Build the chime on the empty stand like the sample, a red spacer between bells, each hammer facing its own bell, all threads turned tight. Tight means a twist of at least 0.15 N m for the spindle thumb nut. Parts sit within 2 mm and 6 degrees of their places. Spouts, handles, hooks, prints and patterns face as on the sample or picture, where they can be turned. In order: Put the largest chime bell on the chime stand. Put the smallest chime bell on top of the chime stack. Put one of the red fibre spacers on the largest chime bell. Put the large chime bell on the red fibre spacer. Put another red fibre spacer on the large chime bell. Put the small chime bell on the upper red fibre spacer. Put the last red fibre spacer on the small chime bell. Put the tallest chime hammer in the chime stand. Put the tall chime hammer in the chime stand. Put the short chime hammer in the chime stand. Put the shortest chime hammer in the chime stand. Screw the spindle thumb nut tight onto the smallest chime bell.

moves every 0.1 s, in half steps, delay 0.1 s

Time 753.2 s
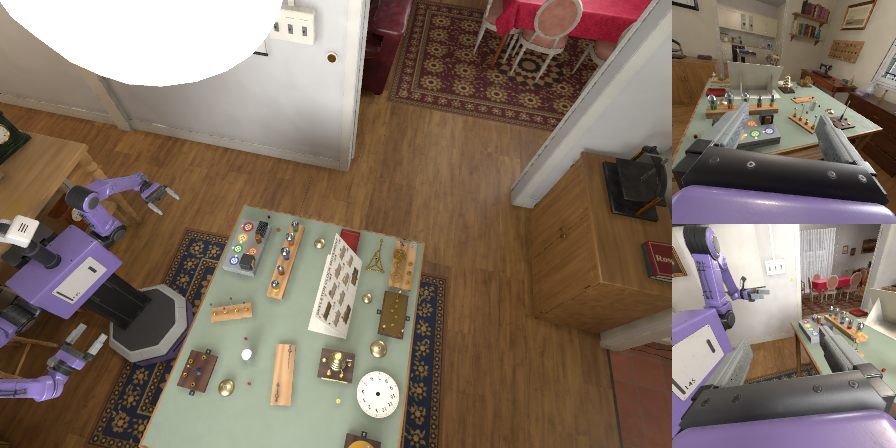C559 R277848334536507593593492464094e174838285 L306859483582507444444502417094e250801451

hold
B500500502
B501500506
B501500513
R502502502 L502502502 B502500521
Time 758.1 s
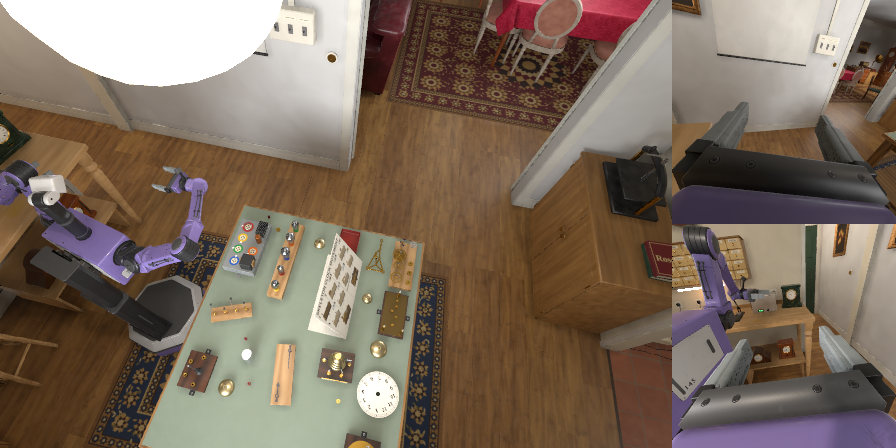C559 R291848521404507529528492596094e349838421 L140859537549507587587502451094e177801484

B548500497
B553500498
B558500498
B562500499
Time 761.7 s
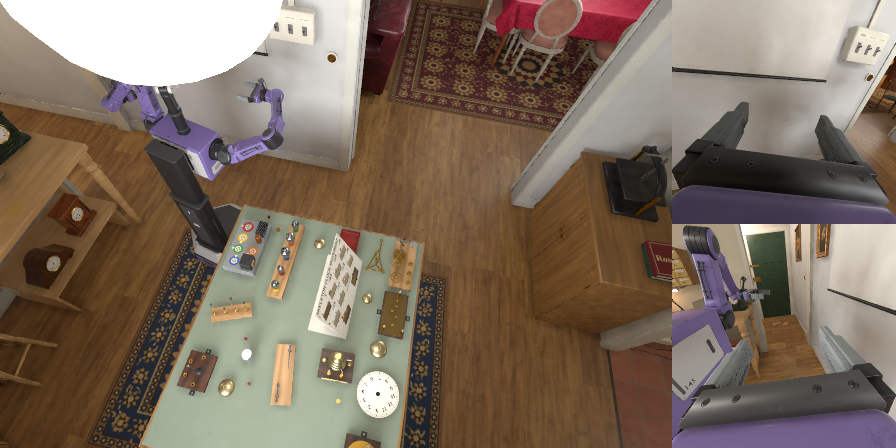C559 R363848676405507529529492595094e420838575 L212859694550507586587502450094e248801639

B501500499
B503500493
B508500484
B513500473
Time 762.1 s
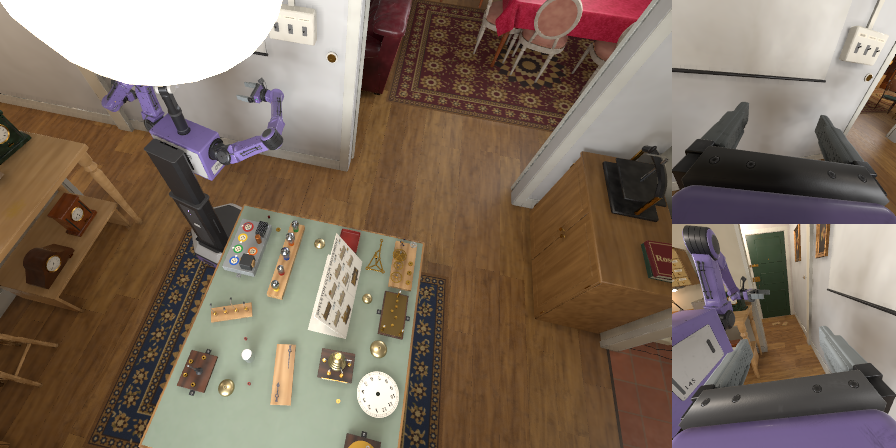C559 R365848675405507531531492595094e420838574 L214859696551507586586502448094e250801641

L504500501 B518499463
R504502499 B522499454
B526499447
B529498441
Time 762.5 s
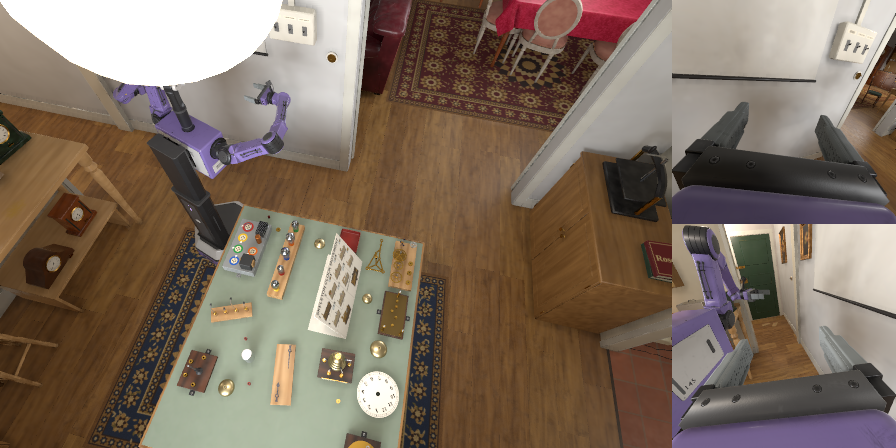C559 R380848673410507543542492590094e422838566 L233859713562507578579502438094e261801654

B533498433
R502500498 L502500500 B536498429
B538497425
B539497419
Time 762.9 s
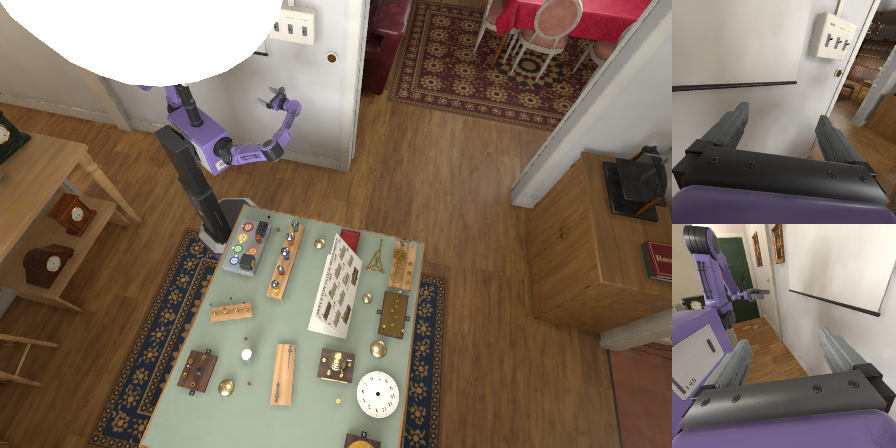C559 R403848666421507560560492580094e422838553 L268859736576507564564502423094e283801672

B541497417
R499498494 B542497418
B542496416
B541496417
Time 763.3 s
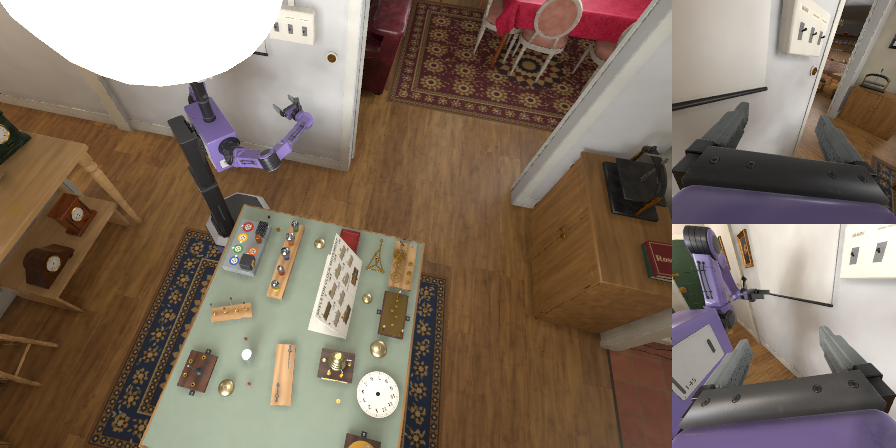C559 R428848652438507578578492563094e419838537 L314859752590507543543502410094e314801687

B540497421
B538497426
B536497428
B534497433
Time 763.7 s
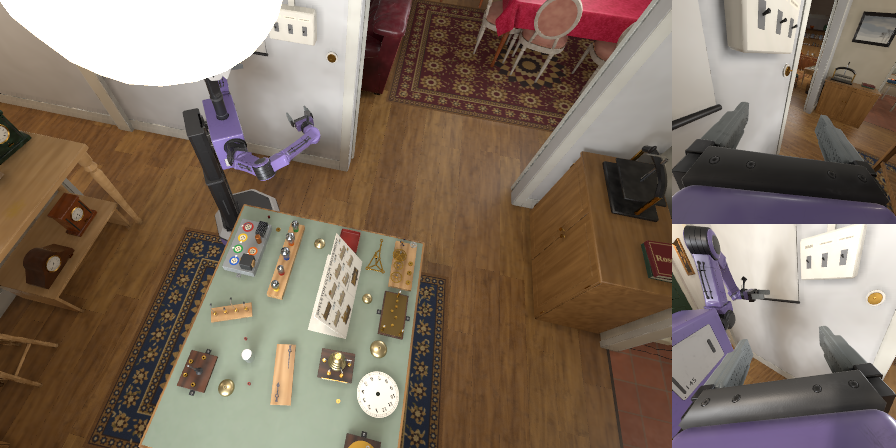C559 R448848633457507590590492543094e413838523 L360859757597507522521502402094e344801693

L495498497 B531498441
B527498448
B522498455
R494498499 B518498463
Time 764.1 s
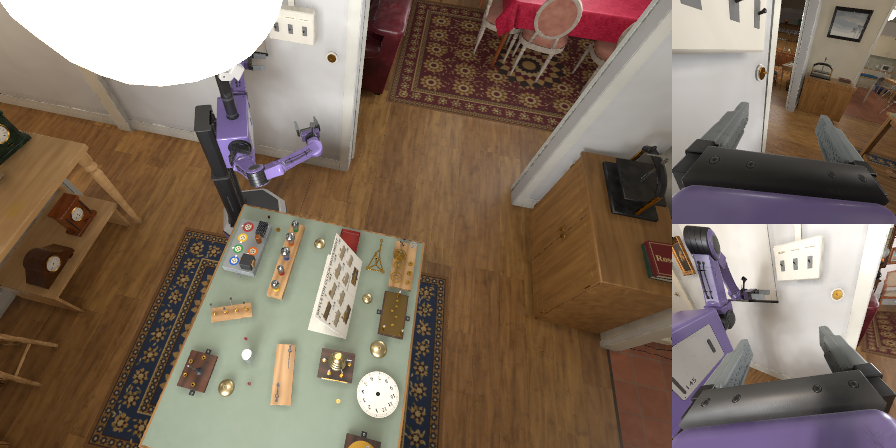C559 R460848617472507596596492528094e407838515 L393859754600507506505502400094e367801693

L492498500 B514499473
R494498501 B510499482
B505499491
R496500503 L494500501 B502499496
